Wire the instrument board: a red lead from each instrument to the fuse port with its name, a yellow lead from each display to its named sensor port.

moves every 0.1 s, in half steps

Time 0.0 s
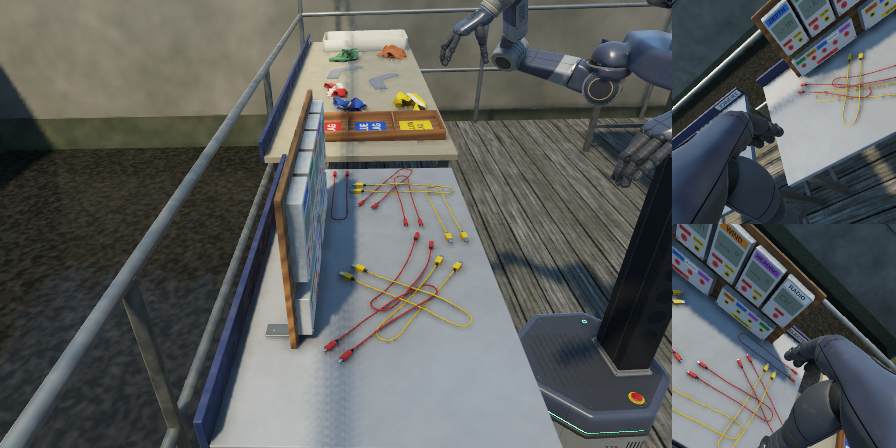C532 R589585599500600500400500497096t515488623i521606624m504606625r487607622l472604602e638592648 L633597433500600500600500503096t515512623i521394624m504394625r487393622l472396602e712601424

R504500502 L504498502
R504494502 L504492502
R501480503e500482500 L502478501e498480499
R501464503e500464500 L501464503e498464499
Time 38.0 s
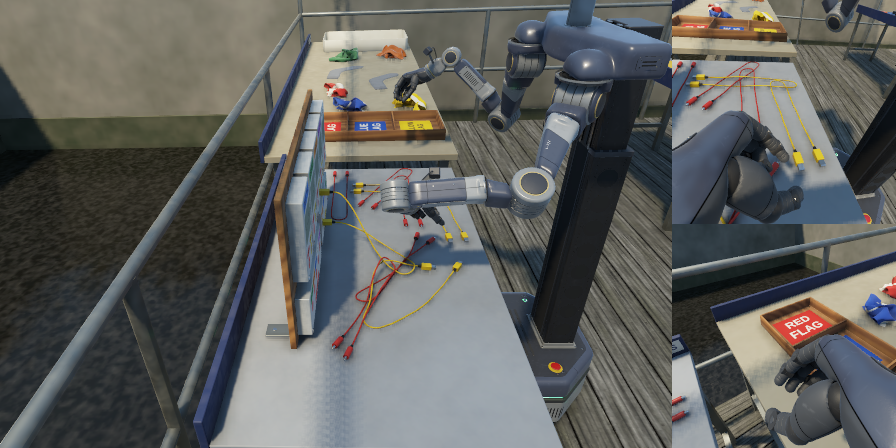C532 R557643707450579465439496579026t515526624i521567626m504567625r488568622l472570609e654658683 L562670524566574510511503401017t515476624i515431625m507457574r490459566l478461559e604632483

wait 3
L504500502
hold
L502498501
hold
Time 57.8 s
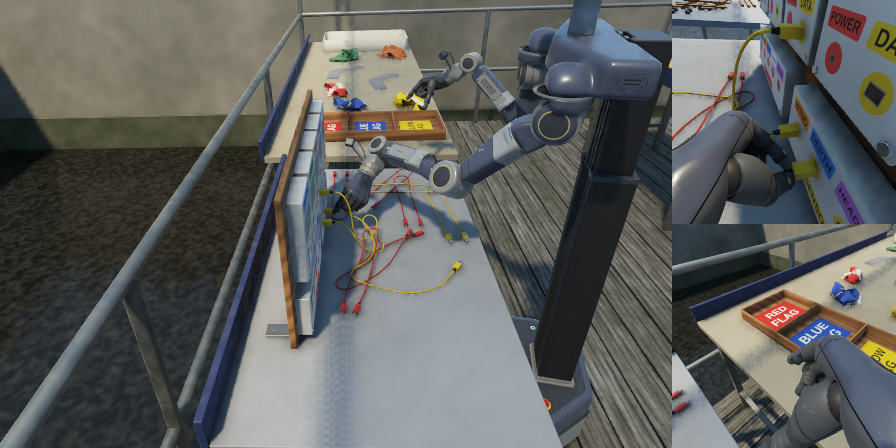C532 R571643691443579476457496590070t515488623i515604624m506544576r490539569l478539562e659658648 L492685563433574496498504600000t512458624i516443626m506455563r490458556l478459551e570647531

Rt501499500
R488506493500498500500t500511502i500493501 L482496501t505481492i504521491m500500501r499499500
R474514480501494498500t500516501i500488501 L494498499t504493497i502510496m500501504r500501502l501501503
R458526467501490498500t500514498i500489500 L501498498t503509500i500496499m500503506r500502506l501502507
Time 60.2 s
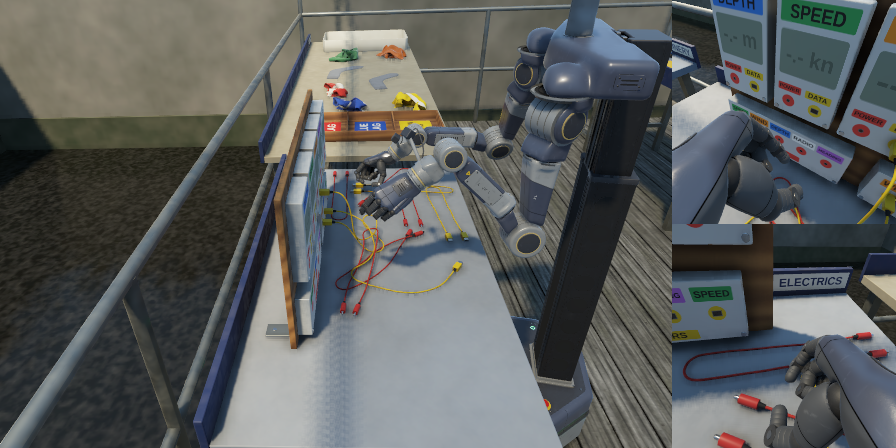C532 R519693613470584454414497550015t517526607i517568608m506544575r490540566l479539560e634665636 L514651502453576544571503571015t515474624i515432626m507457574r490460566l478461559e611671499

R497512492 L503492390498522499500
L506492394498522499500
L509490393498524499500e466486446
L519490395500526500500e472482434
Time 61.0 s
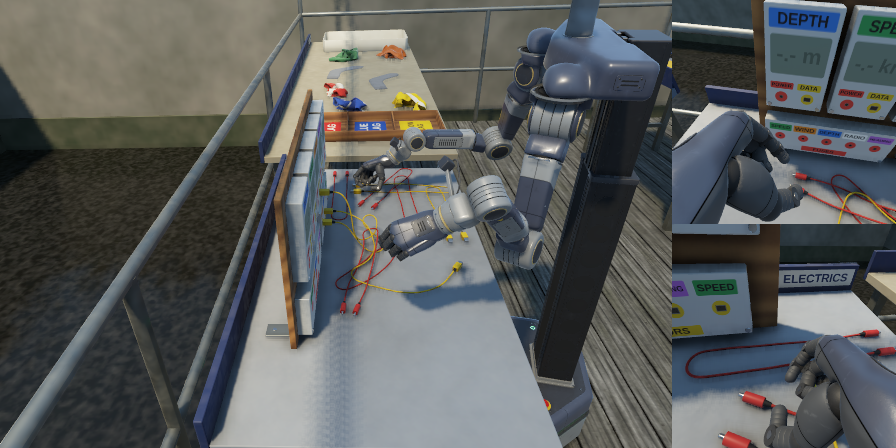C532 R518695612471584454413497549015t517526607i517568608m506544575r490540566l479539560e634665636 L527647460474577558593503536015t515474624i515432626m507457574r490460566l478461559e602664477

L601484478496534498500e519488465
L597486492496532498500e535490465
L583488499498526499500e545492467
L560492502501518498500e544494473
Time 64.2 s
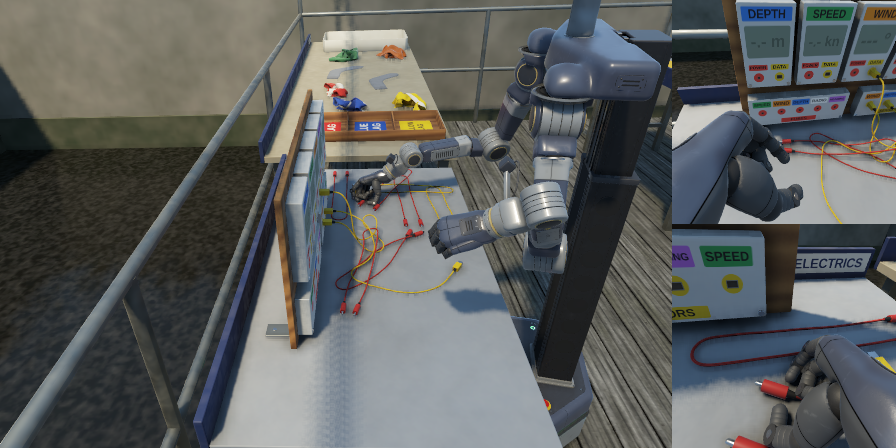C532 R515706605470584454414496551015t518526606i517568608m506544575r490540566l479539560e630665633 L552644457491579561599503510015t515474624i515432626m507457574r490460566l478461559e612662468

Rt498499502
hold
Rt499503501i500496500
Rt499505501i500495500
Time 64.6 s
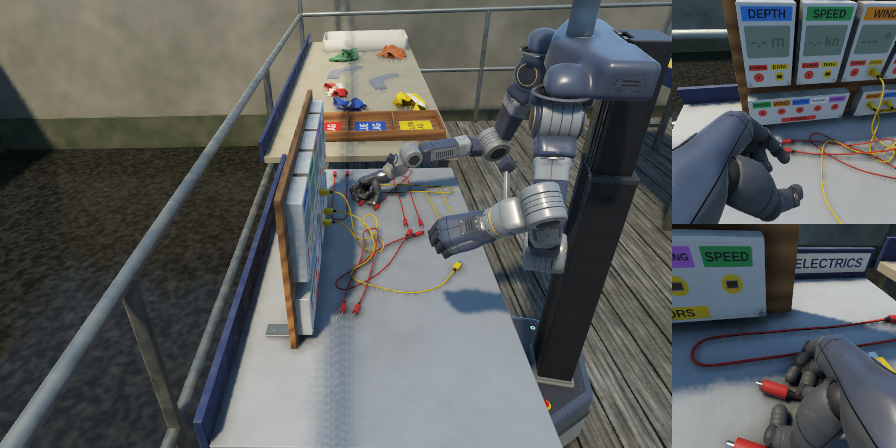C532 R515706605470584454414496551014t518526606i517568608m506544575r490540566l479539560e630665633 L552644457491579561599503510015t515474624i515432626m507457574r490460566l478461559e612662468

Ri501495500
Rt499503500i500495500
Ri501495500 L501498503
Rt499502500i501495500
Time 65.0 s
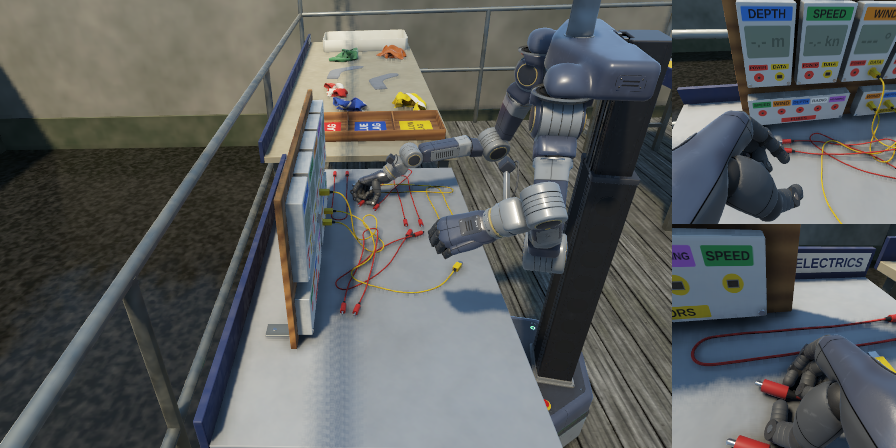C532 R515706605470584454414496551007t519530606i518561608m506543574r490540566l479539560e630665633 L552644457491579561599503510015t515474624i515432626m507457574r490460566l478461559e612662468

Rt499503501i501495500
Rt499504501i500495500
Rt499504501i499500500
Rt499506498i501494497m500500499r500500499l500500499
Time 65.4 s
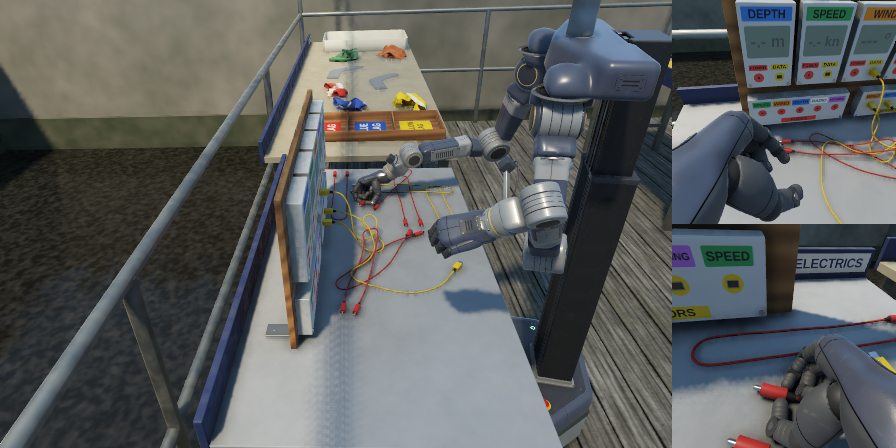C532 R515706605470584455414496551003t519532606i518558608m506543574r490540566l479539559e630665633 L552644457491579561599503510015t515474624i515432626m507457574r490460566l478461559e612662468

Rt500512494i503488493m500500497r500500497l500500497
Rt501517491i504483489
R503502503m500500497r500500497l501500497
R503484503i499484490m500500497r500500497
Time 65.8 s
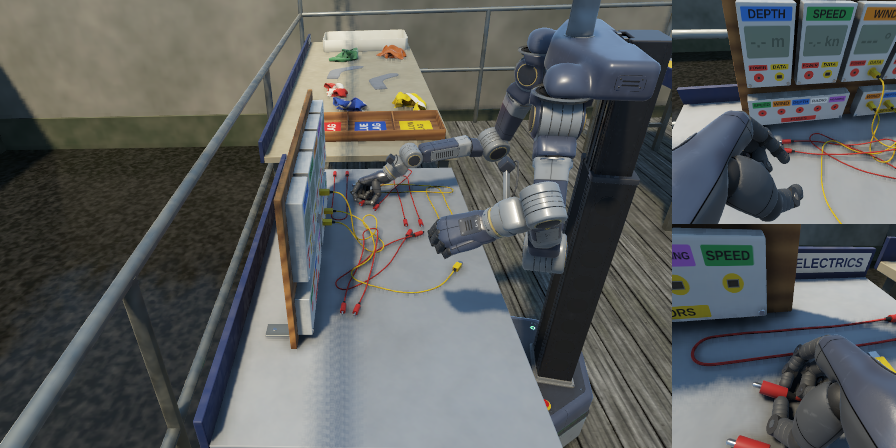C532 R515706605470584455414496551001t519534606i520556607m506544571r490540563l479539556e630665633 L552644457491579561599503510015t515474624i515432626m507457574r490460566l478461559e612662468

R503458503m500500497l501501498
R508426501t500512493i502488493m500500497r500500497l500500498
R517408501t500508496i502492496m500500497l500500498
R529402499t500507496i500492496m500500497r500501497l500500498e504494515
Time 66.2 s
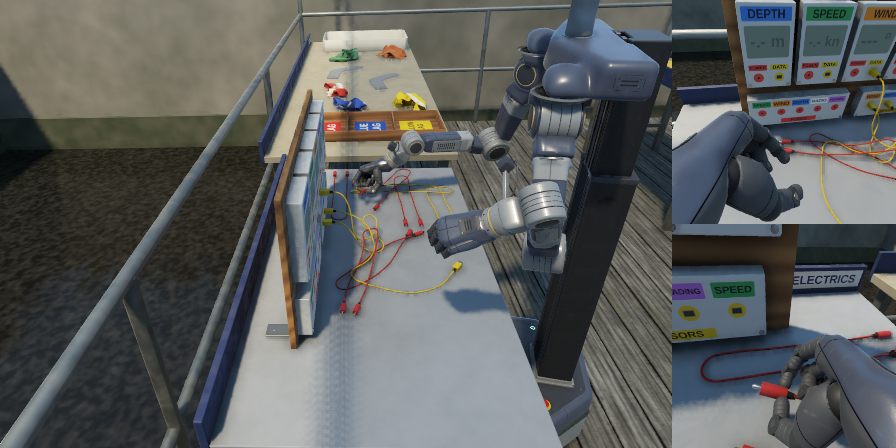C532 R516692605470584455414496551001t518534606i522556608m506544567r490540560l479540554e631665634 L551644457491579561599503510015t515474624i515432626m507457574r490460566l478461559e612662468

R541406500t501509495i499490494m500500497l500501498e510496513
R562422498t502511494i501488493m500500497r500501498e531508494
R580440497t502513493i503487492m500501498r500501498l500501499e549518473
R580450497t501514492i503486491m500501498l500501499
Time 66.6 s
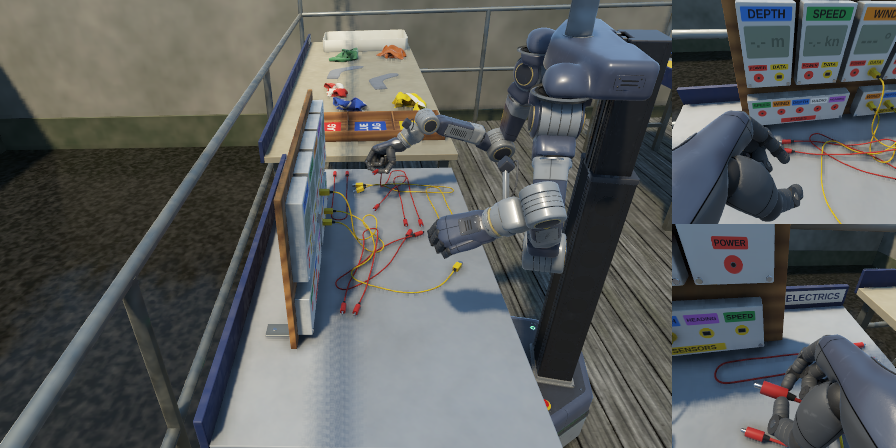C532 R529675605469584455414496551001t518534606i518556608m506544564r490541557l478541552e637667633 L551644457491579561599503510015t515474624i515432626m507457574r490460566l478461559e612662468

R567458496t501516491i503484490m500501499r499501499
R540476498r499502499
hold
R502500501t502515492i503485491
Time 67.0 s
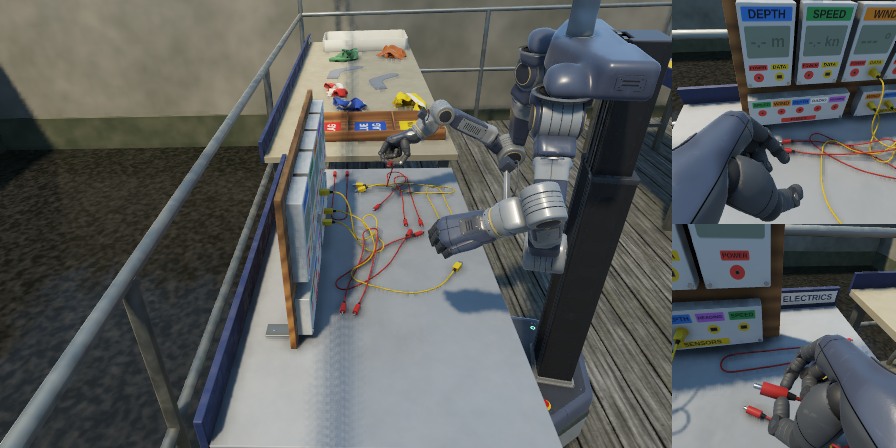C532 R538669605469584455414496551002t518534606i520556608m506545563r490543556l478541551e643669627 L552644457491579561599503510015t515474624i515432626m507457574r490460566l478461559e612662468

Rt501510495i501489494m500500499
Rt501507496i501492496
hold
B499504499
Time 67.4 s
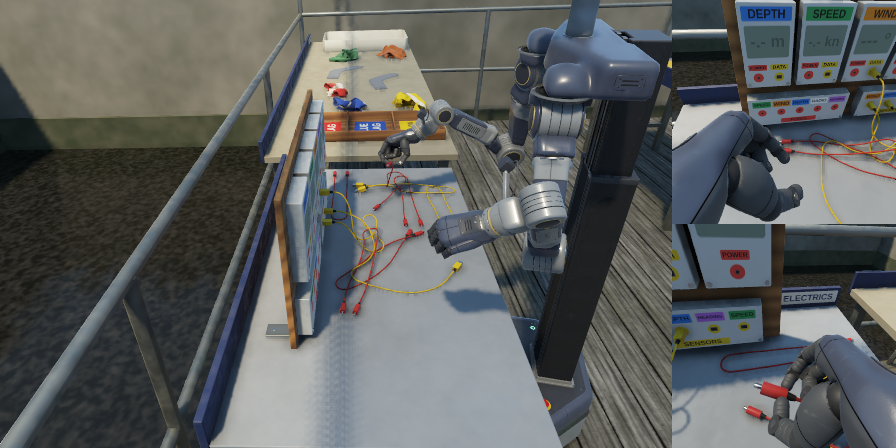C532 R538669605470584455414496551002t518534607i518556608m506545562r490543556l478541551e642669628 L551644457491579561599503510015t515474624i515432626m507457574r490460566l478461559e612662468

Rm500500501 B497512496
B495522493
B494531490
B492539487
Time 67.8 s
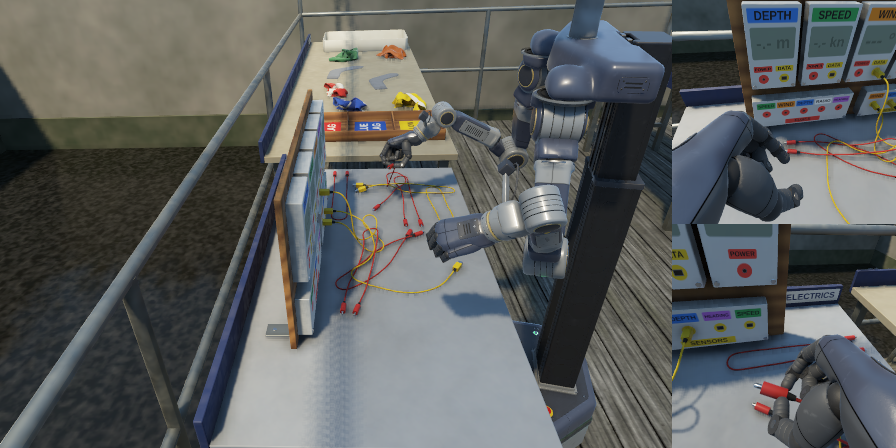C532 R538670599469584455415496552002t518534606i518557608m506545563r490543556l478541551e644669619 L550644451492579561600503508015t515474624i515432626m507457574r490460566l478461559e610662460

B491546484
B490552482
B489557481
B488561480
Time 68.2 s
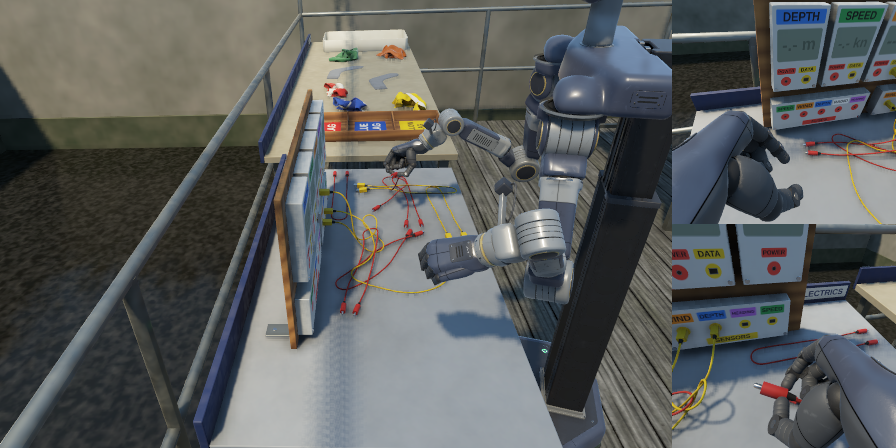C532 R540670582467584457418496557002t518534606i518557608m506545563r490543556l478541551e646669597 L543644433496579561600503503015t515474624i515432626m507457574r490460566l478461559e604662440

B487563479
B487563478
B488562479
B489560480
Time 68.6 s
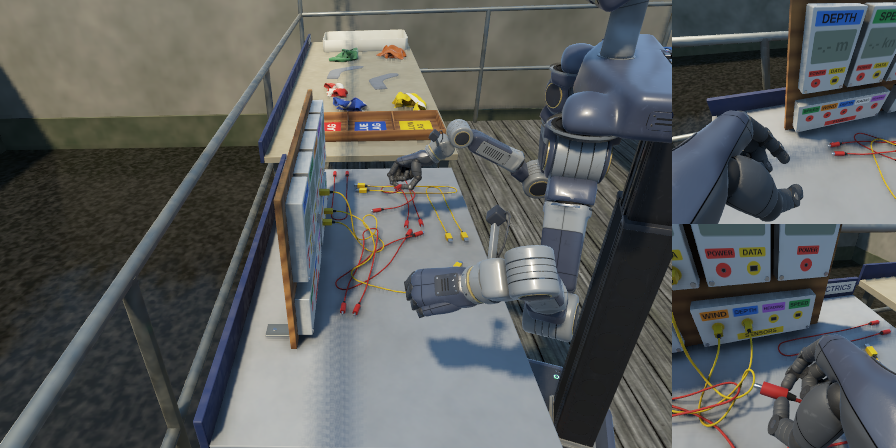C532 R540669560464584459422496562002t518534606i518557608m506545563r490543556l478541551e647669569 L534644412500579562600503496015t515474624i515432626m507457574r490460566l478461559e595662415

B489556481
B490551482
B491546484
B492539487
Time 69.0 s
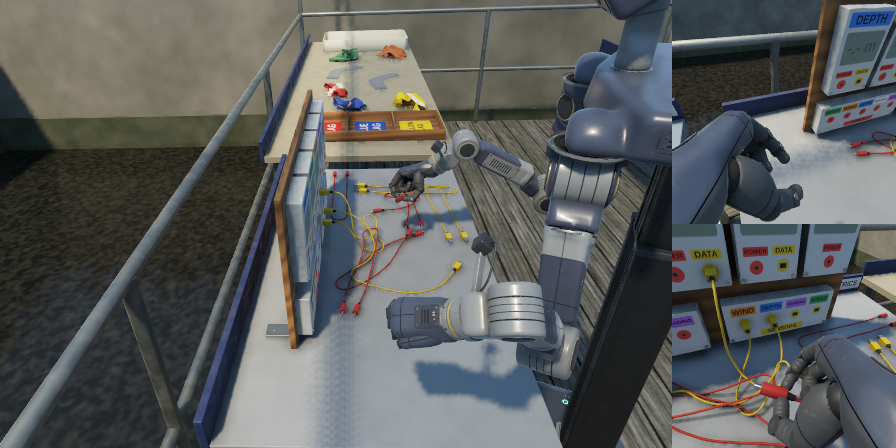C532 R539669543462584461425496566002t518534606i518557608m506545563r490543556l478541551e647669546 L525644395503579562600503491015t515474624i515432626m507457574r490460566l478461559e586662395

B493530490
B495521493
B498512496
hold
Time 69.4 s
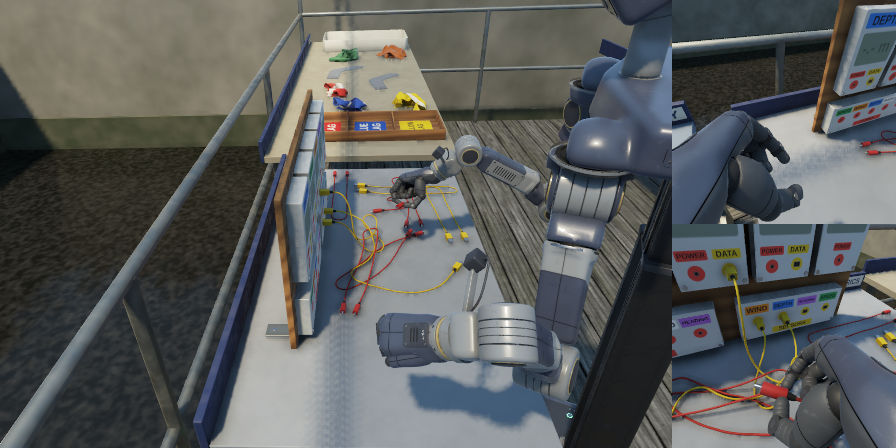C532 R539669535461584462427496568002t518534606i518557608m506545563r490543556l478541551e646669535 L521644388504579562599503489015t515474624i515432626m507457574r490460566l478461559e582662386

hold
hold
hold
hold
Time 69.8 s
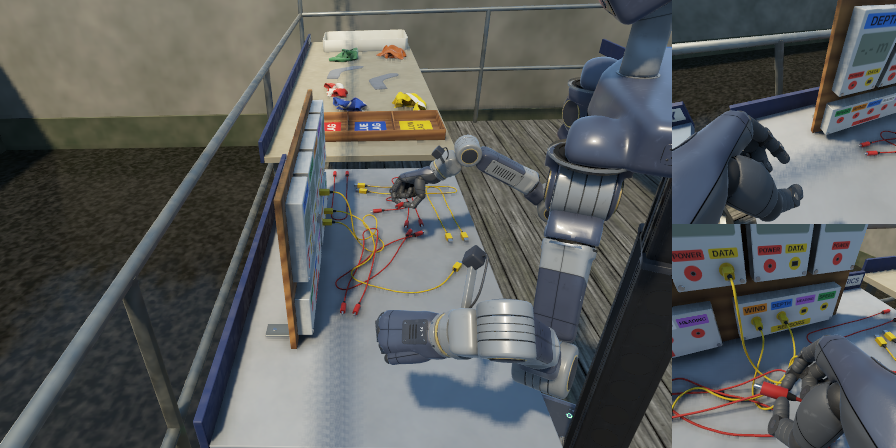C532 R539670536461584462427496568002t518534606i518557608m506545563r490543556l478541551e646669536 L521644389504579561599503489015t515474624i515432626m507457574r490460566l478461559e582662386

hold
hold
hold
R481486494500512500500
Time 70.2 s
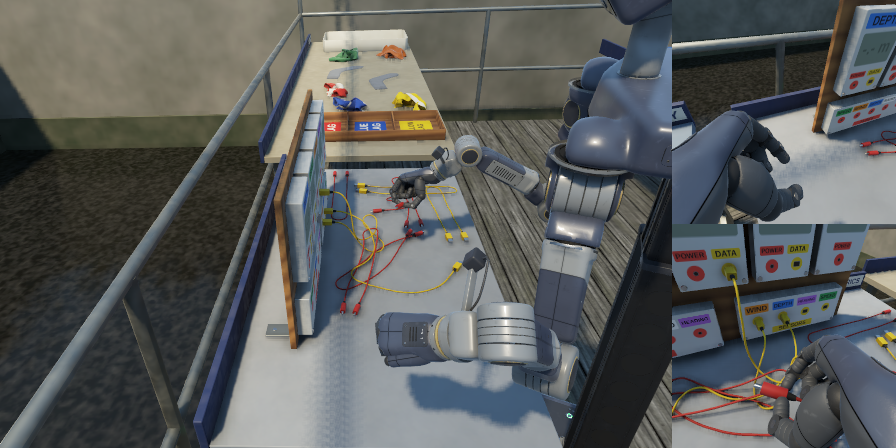C532 R539669536461584462427496568002t518534606i518557608m506545563r490543556l478541551e646669536 L521644388504579562599503489015t515474624i515432626m507457574r490460566l478461559e582662386

R459470485500522500500
R445460476501530498500t501508496i502490494
R440458472501534498500t501507497i502491495
R444458467500536500500t501508496i502491494
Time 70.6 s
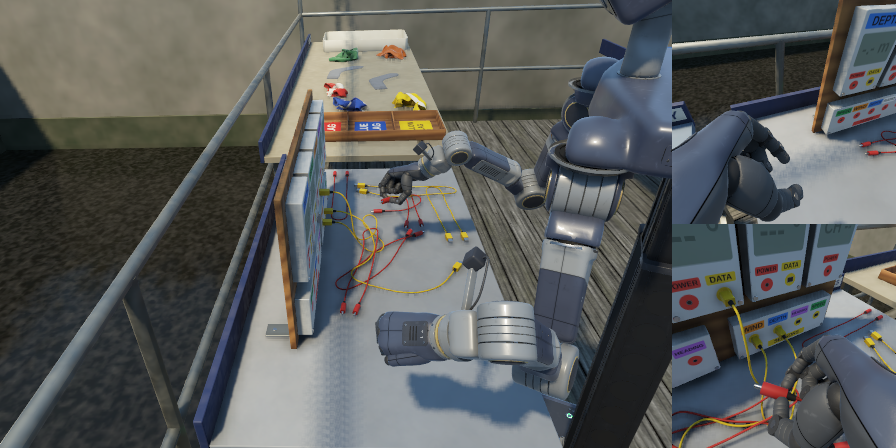C532 R527662532455585471442497582002t518534607i518556608m506545563r490543556l478541551e628663547 L520644388504579561599503489015t515474624i515432626m507457574r490460566l478461559e582662386

R452462464499536502500t501507497i502491495
R462468462499536502500t501507496
R470474463500536500500e412460482
R478482465500536500500e422464473
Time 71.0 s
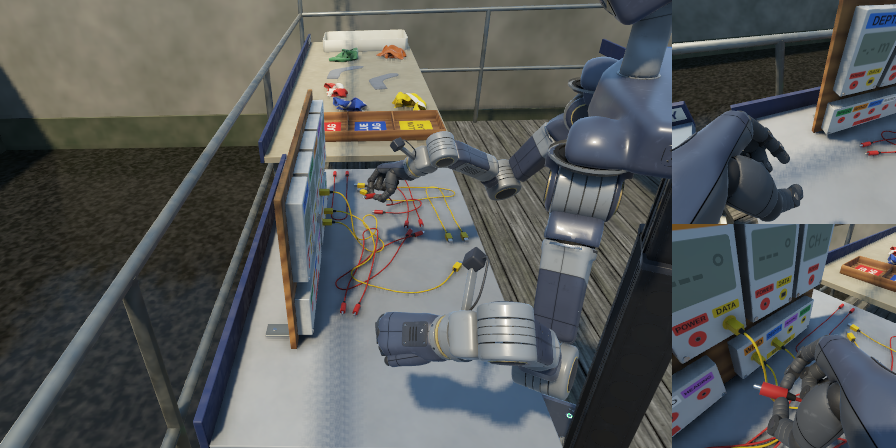C532 R517655524449584485467497594002t518533607i519556608m506545563r490543556l478541551e607654545 L521644388504579562599503489015t515474624i515432626m507457574r490460566l478461559e582662386

R486496468500536500500e437474464
R489528469500536500500e460488457
R492558473500534500500e478500456
R494584478498530499500e492510457
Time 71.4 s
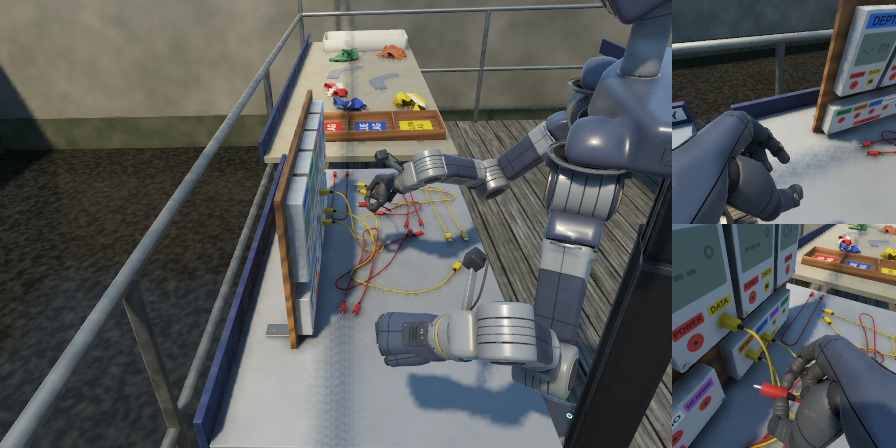C532 R514661518447585499493497600002t518533607i519556608m506545563r490543556l478541551e598651537 L520644388504579561599503489015t515474624i515432626m507457574r490460566l478461559e582662386

R493598482498526499500e497514462
R482600486500520500500e492506462
R468594488500518500500t501509496i501490494e482494462
R450572494500512500500t502511495i502488493
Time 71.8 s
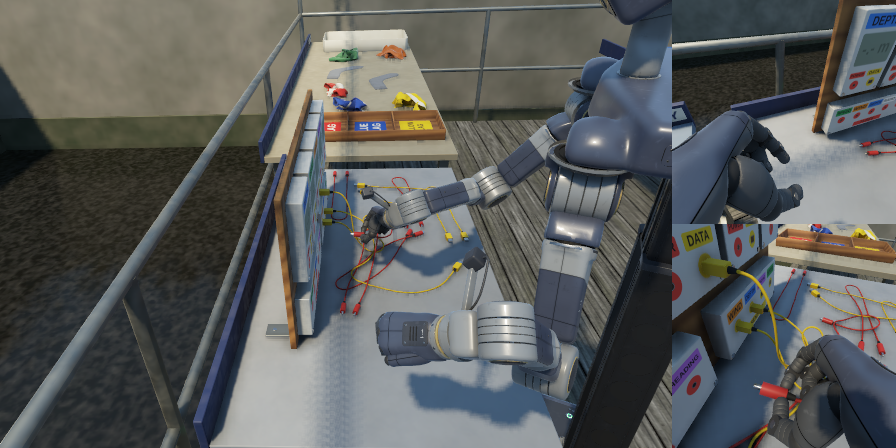C532 R509682515448585508510497599002t518533607i518556608m506545563r490543556l478541551e596652528 L521644388504579561599503489015t515474624i515432626m507457574r490460566l478461559e582662386

R437550499500506500500t502513493i503487492
R443528502497504501500t502514492i503486491
R458512502t502516491i504485490
R480502502t502517491i504484489
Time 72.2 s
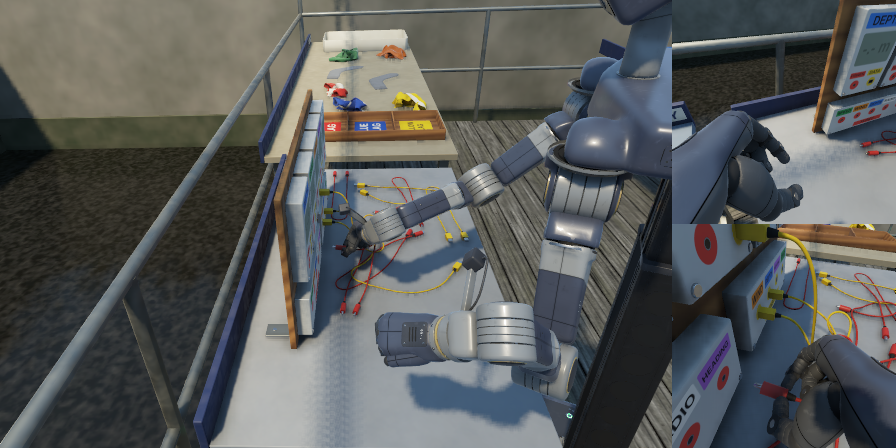C532 R497690514448585510514498599002t519534606i519556608m506545563r490543556l478541551e588646520 L520644388504579561599503489015t515474624i515432626m507457574r490460566l478461559e582662386

R495498502500498500500
Rt501512493i503487492
Rt501508496i502492495m500500499l500501499
R499498502t501507497
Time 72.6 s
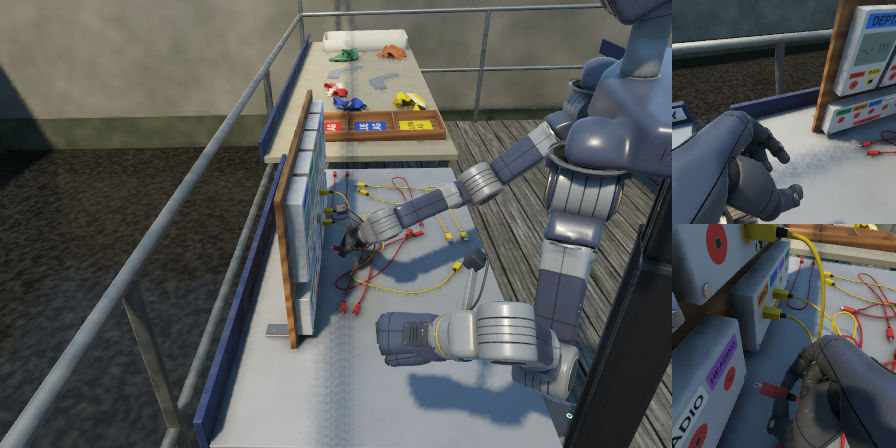C532 R496690514448585509513498599002t519534606i519556608m506545563r490543556l478542551e587645520 L521644388504579562599503489015t515474624i515432626m507457574r490460566l478461559e582662386

R485496504500492500500
R472492505502486501500
R474492504502490501500
R482496501
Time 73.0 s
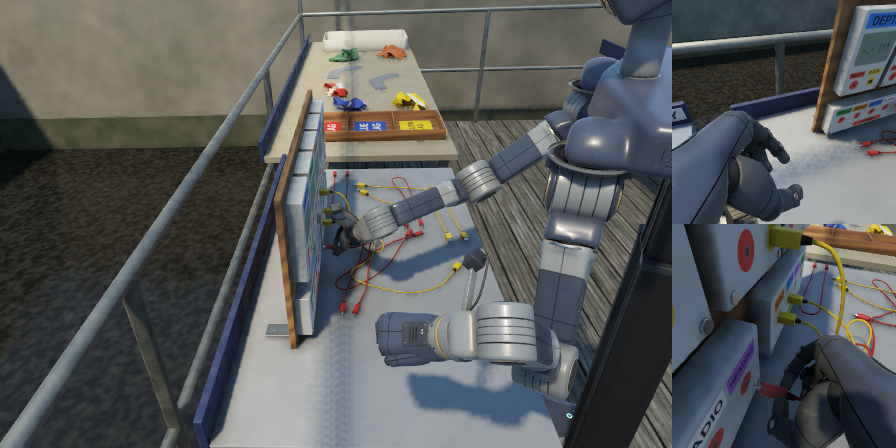C532 R491690515447585507507496600002t519533607i520556608m506545562r490543555l478542550e586643520 L520644388504579562599503489015t515474624i515432626m507457574r490460566l478461559e582662386

R487498501
R489498500
R496498500
Rt501509495i501490494m500500501l501499501
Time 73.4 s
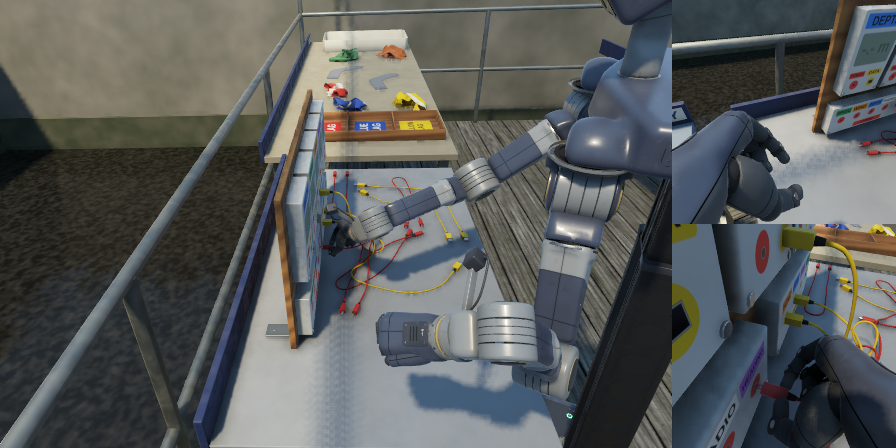C532 R489690515448585507507496600002t518533607i520556608m506545562r490543555l478542550e584641518 L521644388504579562599503489015t515474624i515432626m507457574r490460566l478461559e582662386

Rt501511494i501488493
Rt502513493i502487492
Rt502514493i501485491
Rt503515492i499483488
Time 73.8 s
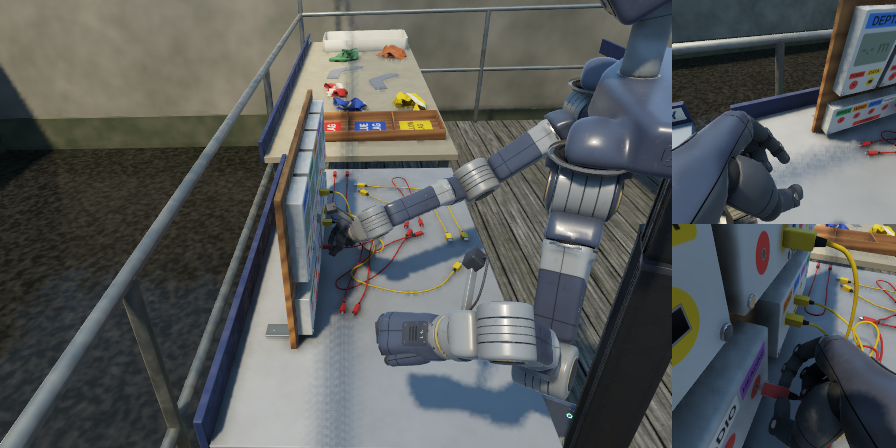C532 R488690515447585506507497600002t517534606i520557608m506545563r490543556l478542551e584641518 L520644388504579562599503489015t515474624i515432626m507457574r490460566l478461559e582662386

Rt504516491i502483488
hold
hold
R500494500499506502500t504519489i504481486
